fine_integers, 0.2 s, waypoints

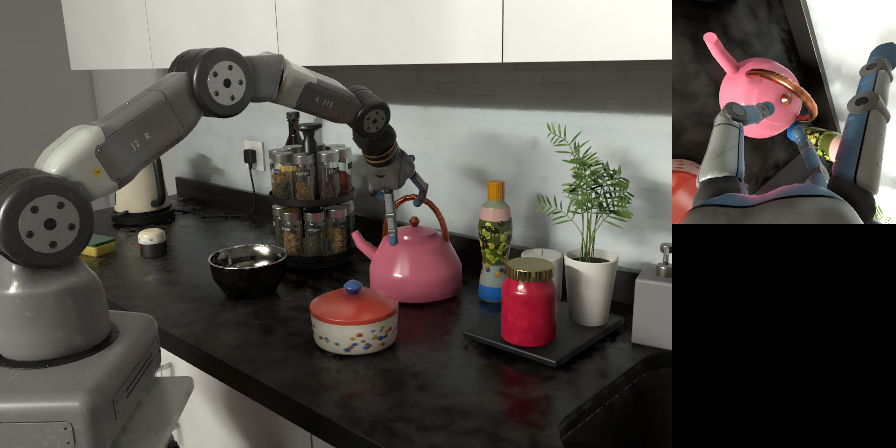R 485 -447 183, 56 -29 -77, -35 -93 9, 32, tips 0 -23 123, 95 0 110, 0 22 123, -95 0 110. Camera -729 -387 466, 97 5 -25, 4 -100 -5
48527,-44729,18331,27417,-4535,9416,3180,0,-2303,12339,9493,0,10974,0,2217,12317,-9492,0,10975

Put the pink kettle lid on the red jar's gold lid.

48815,-44875,18160,27376,-4418,9490,3256,0,-2309,12338,9650,0,10814,0,2316,12305,-9651,0,10813
